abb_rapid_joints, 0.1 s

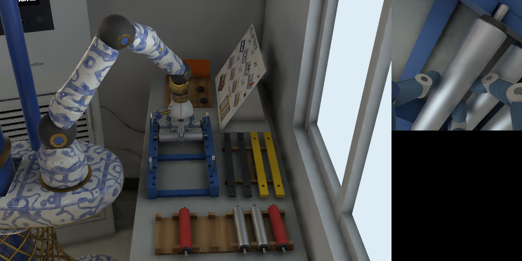R joints -16 30 23 111 -17 43 -44, 414 245 62, 0 0 -100, -5 100 0, 32, tips 0 -29 147, 17 13 145, -17 13 145. Torso joints 493. Base. Camera 442 -1184 1071, 1 82 -57, 100 -1 0
MoveAbsJ [-15.9,29.8,23.2,110.9,-17.0,42.6,-43.9], vmax, fine, tool0;
g_MoveTo 32.3;
Set_thumb [0.0,-29.1,146.5];
Set_index [17.4,13.3,144.6];
Set_middle [-16.7,13.3,144.7];
Set_torso [492.7];
Set_base [0.0,0.0,0.0];

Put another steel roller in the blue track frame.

MoveAbsJ [-16.1,30.1,23.1,110.9,-17.1,42.4,-43.7], vmax, fine, tool0;
g_MoveTo 17.8;
Set_thumb [0.0,-19.4,143.3];
Set_index [14.4,7.7,142.9];
Set_middle [-13.5,6.5,142.5];
Set_base [-0.1,0.0,0.0];
